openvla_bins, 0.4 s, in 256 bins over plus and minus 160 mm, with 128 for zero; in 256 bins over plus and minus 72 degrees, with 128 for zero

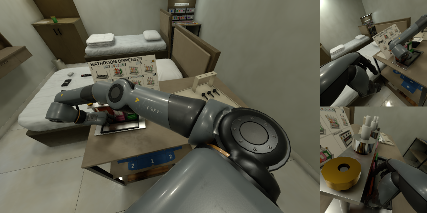R -309 84 627, 2 38 92, 100 -3 0, 37, tips 17 10 124, 27 83 125, 6 43 74, -13 41 66. L -629 63 293, 34 58 74, -15 81 -57, 12, tips 17 -26 124, 25 -67 125, 6 -44 75, -13 -40 66. Base. Head -38 48. Camera 565, 0 -67 -74

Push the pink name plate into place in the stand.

127 128 128 128 128 128 99 128 128 128 128 128 128 128 128 128 128 128 128 128 128 128 128 128 128 33 128 128 128 128 128 128 128 128 128 128 128 128 128 128 128 128 128
